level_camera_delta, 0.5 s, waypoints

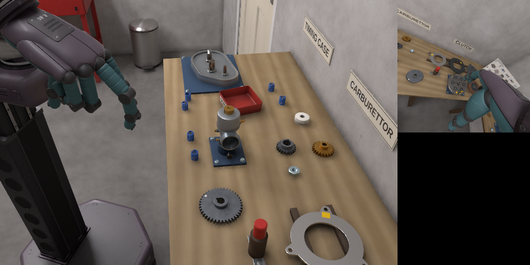R -147 278 379, 0 100 0, 95 0 -31, 96, tips 15 -12 123, 24 105 124, 6 106 125, -10 40 70, -22 39 63. Base. Camera 687, -1 65 76, 100 2 0

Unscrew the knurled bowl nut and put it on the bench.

R519519532500503500471t500520501i500479501m500480500r500500496l501500497 B500500500
